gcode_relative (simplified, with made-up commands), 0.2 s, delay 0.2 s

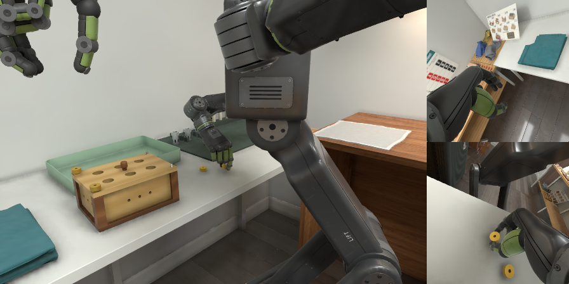R 167 -199 784, -10 -11 -99, -74 68 0, 10, tips 16 29 125, 16 63 125, 6 45 63, -10 43 56, -22 42 51. L 206 481 1176, 1 0 -100, -94 -33 -1, 34, tips 15 -22 124, 23 -71 125, 7 -71 125, -10 -41 66, -21 -39 60. Base. Camera -26 768 1192, 22 -92 -31, -97 -22 -3

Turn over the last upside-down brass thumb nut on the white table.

T1 G91 G1 X0.8 Y0.4 Z-1.0 A-5.7 B5.1 C-0.2 S0.0
T2 G91 G1 X0.2 Y0.3 Z-0.2
